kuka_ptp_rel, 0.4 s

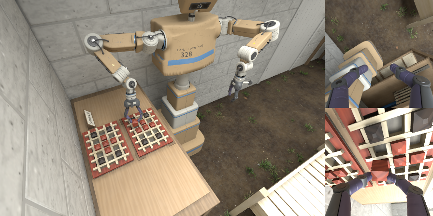R joints 59 107 -100 137 -31 -35 28, 224 -486 917, 39 -11 -91, 28 96 0, 28, tips 0 -21 145, 0 24 146. L joints 105 14 -113 102 -69 10 -31, 367 143 977, 0 0 -100, 88 -47 0, 45, tips 0 31 146, 0 -31 146. Torso joints 573. Base. Camera 874 -635 1718, -61 32 -73, 45 89 1

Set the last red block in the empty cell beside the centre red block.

R: PTP_REL {A1 1.21, A2 -14.13, A3 7.37, A4 -5.58, A5 -9.38, A6 2.64, A7 -2.08}
R: GRIP(13.8)
L: PTP_REL {A1 0.03, A2 0.03, A3 0.05, A4 0.18, A5 -0.02, A6 -0.06, A7 0.15}
L: GRIP(45.2)
